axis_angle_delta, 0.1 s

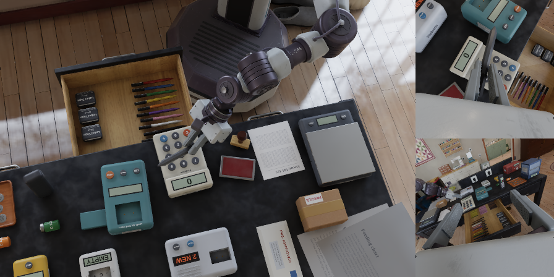R 473 -286 429, 87 46 -16, 45 -89 -7, 104. L 749 160 232, 59 -25 -77, -52 -85 -12, 16. Camera 1190 349 1537, -35 -11 -93, -44 90 6

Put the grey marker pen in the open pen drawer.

right position: 0.0 0.0 0.0; rotation: -0.32 -0.92 0.22 0.1
left position: -0.6 -5.5 -0.1; rotation: -0.51 0.26 0.82 2.6; gripper: 1.2
